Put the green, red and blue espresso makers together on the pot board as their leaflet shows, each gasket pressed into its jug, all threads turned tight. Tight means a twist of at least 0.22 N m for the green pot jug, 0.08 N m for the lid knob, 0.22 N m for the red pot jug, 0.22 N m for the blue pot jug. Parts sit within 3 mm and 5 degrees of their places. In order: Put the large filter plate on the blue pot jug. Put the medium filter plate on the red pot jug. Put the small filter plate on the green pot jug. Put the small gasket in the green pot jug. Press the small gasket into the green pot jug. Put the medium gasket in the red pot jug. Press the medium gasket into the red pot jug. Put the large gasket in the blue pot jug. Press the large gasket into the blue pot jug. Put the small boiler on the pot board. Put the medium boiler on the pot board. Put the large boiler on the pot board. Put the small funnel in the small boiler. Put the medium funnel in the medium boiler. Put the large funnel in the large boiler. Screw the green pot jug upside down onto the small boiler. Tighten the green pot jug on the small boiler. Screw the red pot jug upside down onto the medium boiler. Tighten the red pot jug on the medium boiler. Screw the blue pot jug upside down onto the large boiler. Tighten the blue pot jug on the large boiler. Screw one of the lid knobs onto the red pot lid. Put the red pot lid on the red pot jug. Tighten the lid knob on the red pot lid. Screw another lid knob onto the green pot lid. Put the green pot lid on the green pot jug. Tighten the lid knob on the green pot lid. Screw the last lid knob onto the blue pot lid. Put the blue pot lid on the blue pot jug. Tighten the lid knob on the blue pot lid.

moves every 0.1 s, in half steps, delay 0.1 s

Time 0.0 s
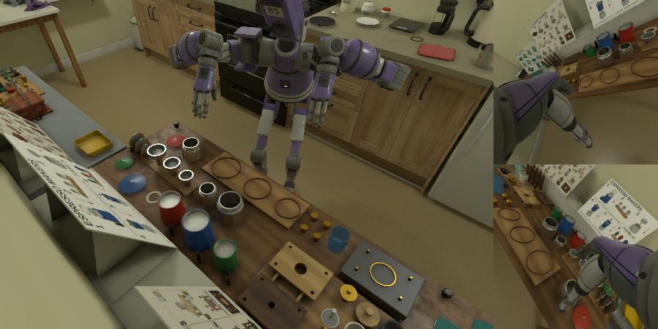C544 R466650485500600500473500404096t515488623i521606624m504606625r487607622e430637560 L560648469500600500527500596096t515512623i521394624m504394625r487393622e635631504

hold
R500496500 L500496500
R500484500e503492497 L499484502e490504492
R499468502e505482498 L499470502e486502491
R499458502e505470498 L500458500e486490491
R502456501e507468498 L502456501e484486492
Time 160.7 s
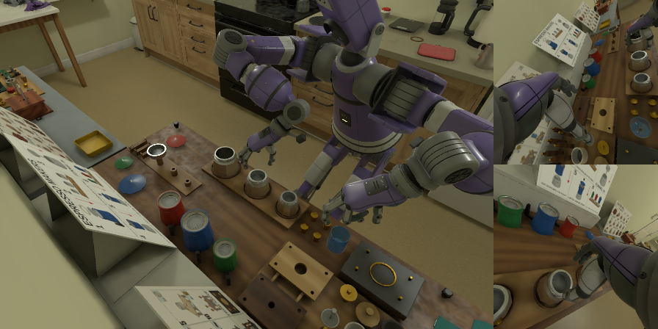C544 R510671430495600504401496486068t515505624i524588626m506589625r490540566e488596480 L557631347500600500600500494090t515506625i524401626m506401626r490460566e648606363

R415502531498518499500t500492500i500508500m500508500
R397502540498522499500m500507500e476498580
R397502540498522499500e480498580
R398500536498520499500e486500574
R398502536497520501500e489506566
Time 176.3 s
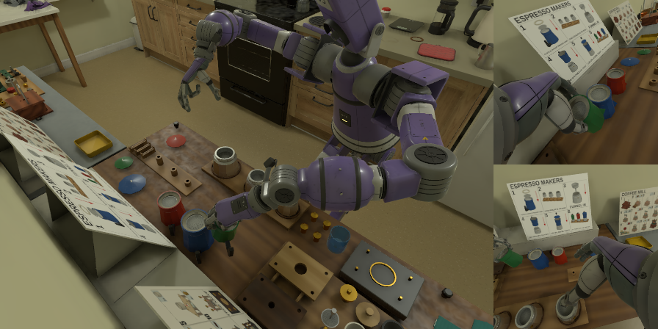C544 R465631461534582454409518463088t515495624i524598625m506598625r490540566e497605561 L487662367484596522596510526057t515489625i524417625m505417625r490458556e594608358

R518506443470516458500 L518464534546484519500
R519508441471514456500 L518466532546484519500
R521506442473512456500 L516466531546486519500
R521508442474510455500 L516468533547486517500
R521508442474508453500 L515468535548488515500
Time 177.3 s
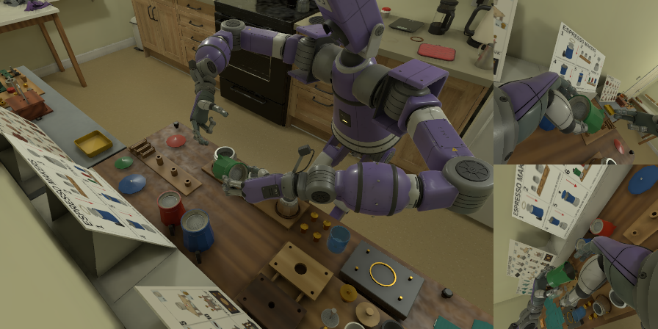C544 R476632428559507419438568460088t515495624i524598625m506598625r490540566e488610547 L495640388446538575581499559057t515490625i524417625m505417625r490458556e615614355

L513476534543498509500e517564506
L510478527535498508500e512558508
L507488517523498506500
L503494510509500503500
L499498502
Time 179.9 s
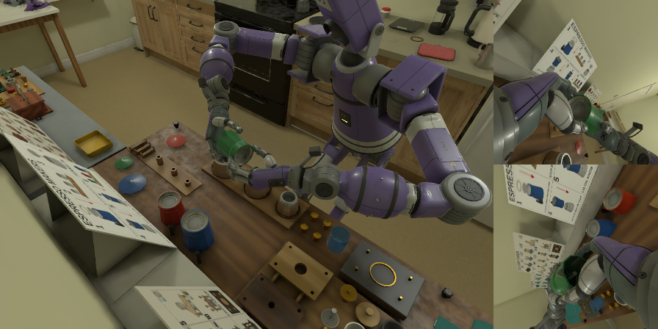C544 R489632410559493419449574456073t515503624i524591625m506590625r490540566e482607533 L498631397441500581580483558057t515490624i524417625m507417625r490457556e619628357

Rt500505500i500495500m500495500
Rt500505500i500495500m501495500
Rt500501500i500495500m501499500
Rt500503500i500499500m500499500
Rt500510500i500497500m500496500r500500498
Rt501517499i499494500m500493499r500500497 Lt506453486m499522495
Rt501519499i499492500m500491499
Ri499490500m500490499r500500497
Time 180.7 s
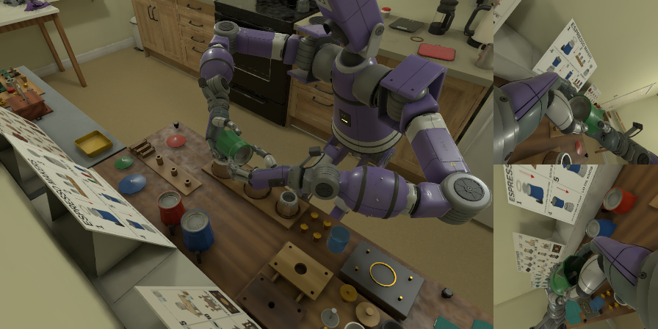C544 R489632410559493419449574456062t515509624i524585625m506586625r490540564e482607533 L498631397441500581580483558057t515490624i524417625m507417625r490457556e619628357

Rr500500497
Rt501518498
Rr500500497
Rt501530495i499485498m499485497 Lt503475496i499513499m500512498
Rt503545488i499477497m499478495r500501498 Lt499500500i500501500m500501500
Rt503546487i499476496m499477494r500501498 Lt500501500i500499500m500499500
Rt504547486i498476496m500476494 Lt500501500i500498500m500498500
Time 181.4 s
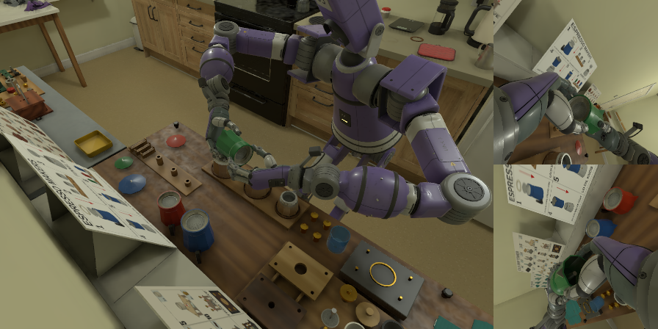C544 R489632410559493419449574456060t515510624i524584625m506585625r490540559e482607533 L498631397441500581580483558059t515491624i524417625m506417625r490457556e619628357

Rr500501498 Lt501501500i500498500m500498500
Ri498475496 Lt501501500i500497500m500498500
Lt501508499i500492500m500492500r500501504
R500498500r499501499 Lt500507500i500491500m500490500r500501505
Lt500504500i500495500m500493500r500501505
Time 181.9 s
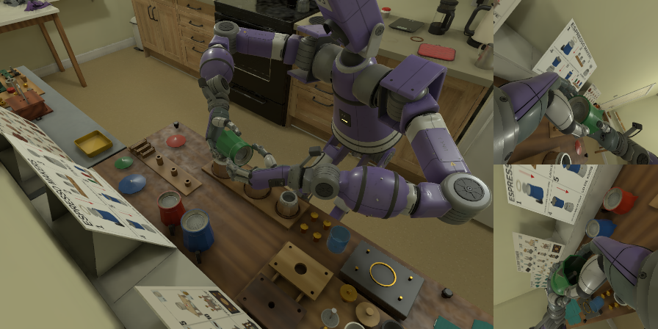C544 R489632410559493419449574456059t515511624i524585625m506585625r490542556e482607533 L498631397441500581580483558072t515497624i524409626m506410625r490458558e619628357

Li500501500m500499500r500501505
Lt500498500m500503500r500501505
Lr500501504e503516503
Le502530507
Le501538509
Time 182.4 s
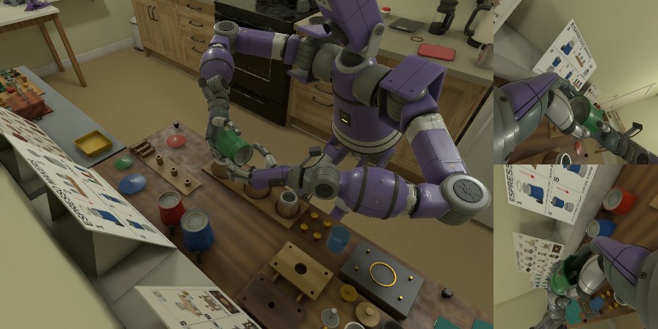C544 R489632410559493419449574456059t515511624i524585625m506585625r489543556e482607533 L498631397441500581580483558075t515498624i524408626m506408625r490459565e619630357

Le500540511
Le499542515
Le498546516
Le496548518
R502500501499500504500 L503502497e500546519
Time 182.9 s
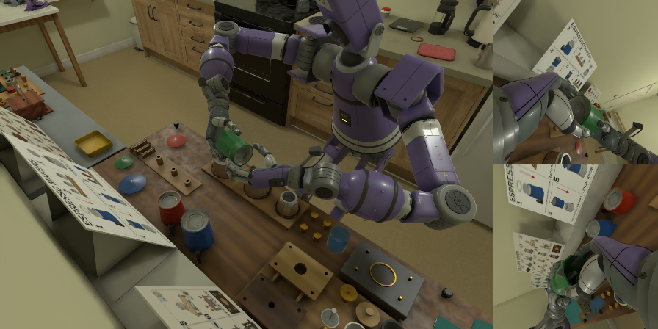C544 R489632410559493419449574456059t515511624i524585625m506585625r489543556e482607533 L498632397441500581580483558075t515498624i524408626m506409625r490459566e619641361

R504502506495502520500 L511500487e508528513
R507506509490502535500 L518500474e520504505
R511506510487500542500 L521498469
R519508507484496552500e515394465 L530498462495500496500
R524508504481496565500e514416456 L543500450486500491500
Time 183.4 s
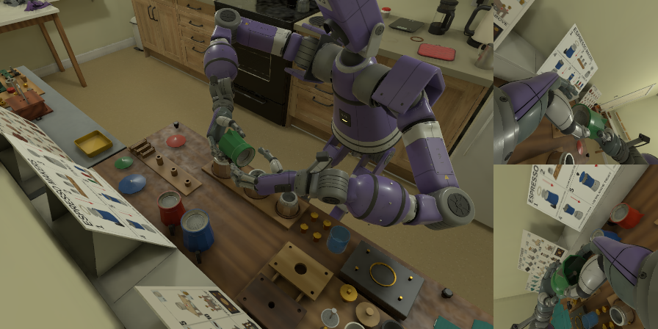C544 R491634411559501419433557452059t515511624i524585625m506585625r489543556e484596532 L502631392441500581580483558075t515498624i524408626m506409625r490459566e622646363

R525512502480494574500e504466470 L556496445475500487500
R528512499479490575500e493510489 L558492451462502480500
R532512499480484574500e486544504 L556492456456502474500
R532510499479480575500e485562512 L556490456456502474500
R532512499480476574500e487572519 L556492456456504474500
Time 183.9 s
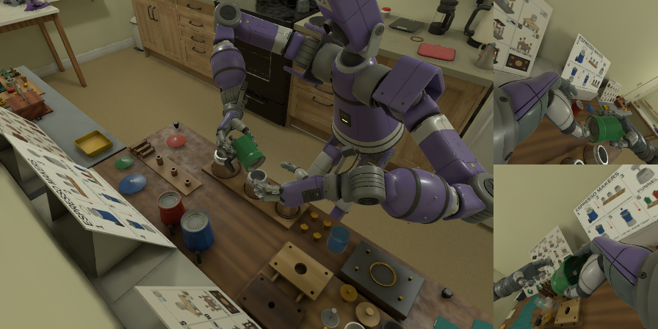C544 R499638412557528423422489439059t515511624i524584625m506585625r489543556e484590526 L518631377445535576577488562075t515498624i524408626m506409625r490459566e635633361

R532512499481474572500e490576522 L556494456454504473500e511478500
R530510500481470572500e494568517 L556492456454504473500e521462501
R528510499482466570500 L555494458456504474500
R530514498485462567500 L555494458457504472500
R533512497487458566500 L553496457457504472500
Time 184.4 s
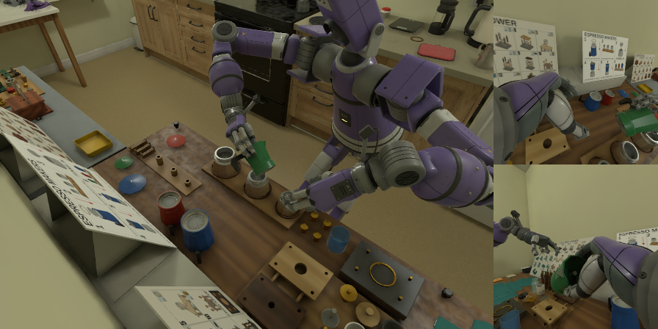C544 R507642412550552431469436430059t515511624i524584625m506585625r489543556e482606529 L534631365462575553577495563075t515498624i524408626m506409625r490459566e642621361

R533512497488456564500e498458459 L553496457457504472500
R533512497489454560500t506546486e500458453 L552498461457506472500
R530512498490450558500e502460448 L552498461457506472500
R533512497492446559500e505456444 L555498460458506470500
R533514497495444556500e509454438 L546500467464506475500
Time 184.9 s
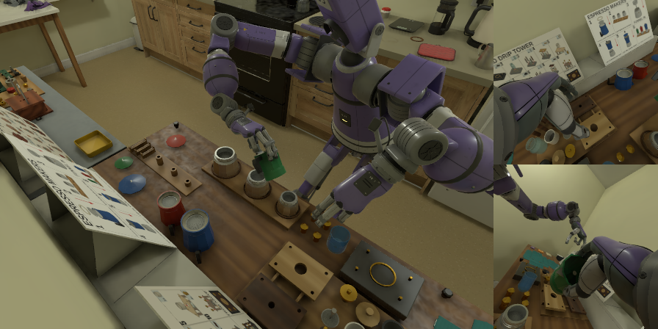C544 R515646411542571443534429438059t517511625i524584625m507585625r489543556e481596517 L548631353484596522579499561075t515498624i524408626m506409625r490459566e644616361

R531512496496442554500e513458434 L535498474473504480500
R531512496497440550500e517462428 L521500484483502488500
R533512497500438549500e521466423 L506500494
R534512495501436545500t502546486 L503500499498500499500
R534512495504434542500 L500500500
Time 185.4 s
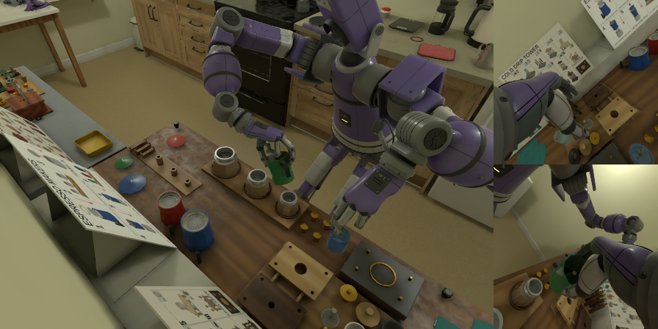C544 R524650411529587460589460477059t518511625i524585625m507584625r489543556e485586498 L557631346500600501581500559075t515498624i524408626m506409625r490459566e645615361

R534514495507430541500e540478410
R534514495508430537500e537500413
R533514497509430533500e536514417
R533514497511430529500e544514418
R534512495514428526500t501546486e561508411
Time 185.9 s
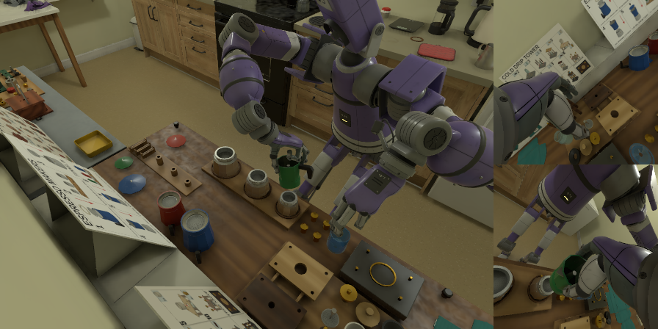C544 R533655411513598482589496545059t517511625i524585625m507584625r489543556e495583474 L557631346500600500581500559075t515498624i524408626m506409625r490459566e645615361

R536514494515428522500e561526413
R534512495514436520500e546542431
R524510498512450513500e530548451
R513506500510470508500e520536467
R506504500
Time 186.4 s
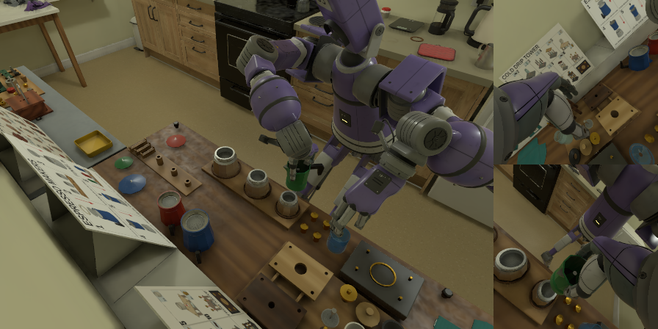C544 R540658410501600499551500586059t515511624i524584625m507585625r489543556e508591454 L557631346500600500581500559075t515498624i524408626m506409625r490459566e645615361

R502500501500498500500
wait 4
R500498500
hold
hold
R497500497
